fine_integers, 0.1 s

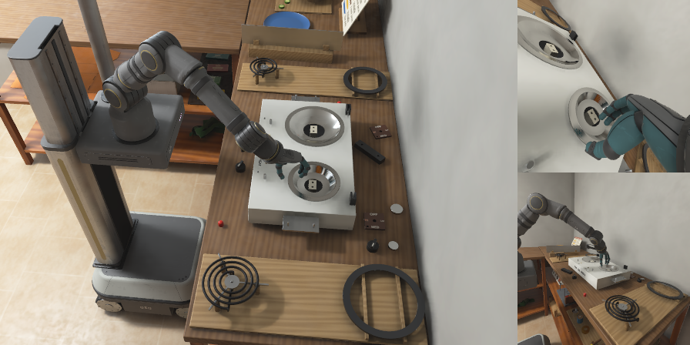R 569 -178 126, 6 2 -100, 95 31 6, 40, tips 12 13 104, 17 66 105, 3 65 105. Base. Camera 573 -1089 1140, -7 67 -74, 99 10 0
56931,-17796,12616,18277,25062,763,4022,1230,1260,10422,1742,6568,10528,293,6515,10496,0,0,0

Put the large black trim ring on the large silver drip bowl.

56907,-17781,13491,18293,25116,683,4019,1235,1249,10401,1794,6634,10576,297,6514,10541,0,6,0
